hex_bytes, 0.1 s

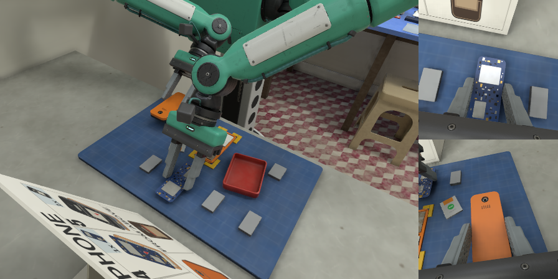R -60 414 589, -45 58 -68, -83 1 56, 47. L -34 440 362, -29 85 -44, -83 0 55, 41. Camera 468, 4 68 73, 100 -6 0

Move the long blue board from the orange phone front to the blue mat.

800800800800800800A8C800800800800800800AD5
